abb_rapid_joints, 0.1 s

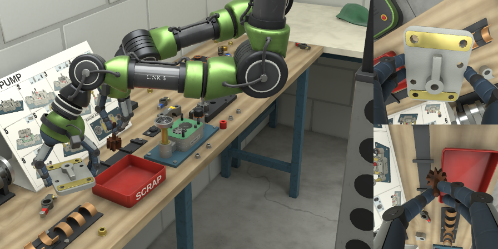R joints -52 29 53 -39 -51 -115, 515 233 951, 10 7 -99, -99 -8 -11, 5, tips 0 -9 146, 12 11 146, -12 17 146. L joints 32 -2 99 -19 -61 -150, 438 479 966, 0 0 -100, 54 84 0, 79, tips 0 48 145, 12 -48 147, -12 -47 147. Torso joints 821. Base. Camera -284 1150 1578, 47 -75 -47, -86 -51 -3
T_ROB_R: MoveAbsJ [-51.7,28.9,53.0,-39.3,-51.4,-115.1], vmax, fine, tool0;
T_ROB_R: g_MoveTo 5.3;
T_ROB_R: Set_thumb [0.0,-8.5,146.2];
T_ROB_R: Set_index [11.5,10.8,145.6];
T_ROB_R: Set_middle [-11.5,16.9,146.2];
T_ROB_L: MoveAbsJ [31.6,-1.6,98.6,-19.1,-61.1,-150.1], vmax, fine, tool0;
T_ROB_L: g_MoveTo 78.6;
T_ROB_L: Set_thumb [0.0,48.2,145.3];
T_ROB_L: Set_index [11.5,-47.7,146.8];
T_ROB_L: Set_middle [-11.5,-47.4,146.5];
Set_torso [820.6];
Set_base [0.0,0.0,0.0];

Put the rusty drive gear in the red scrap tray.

T_ROB_R: MoveAbsJ [-56.6,31.0,48.1,-41.3,-47.3,-113.2], vmax, fine, tool0;
T_ROB_R: g_MoveTo 0.0;
T_ROB_R: Set_thumb [0.0,-2.9,144.0];
T_ROB_R: Set_index [11.5,4.1,142.3];
T_ROB_R: Set_middle [-11.5,17.0,146.2];
T_ROB_L: MoveAbsJ [31.5,-1.6,98.8,-19.1,-61.2,-150.1], vmax, fine, tool0;
T_ROB_L: g_MoveTo 63.1;
T_ROB_L: Set_thumb [0.0,33.8,144.5];
T_ROB_L: Set_index [11.5,-36.8,146.6];
T_ROB_L: Set_middle [-11.5,-34.0,146.5];
Set_base [-0.1,0.1,0.0];
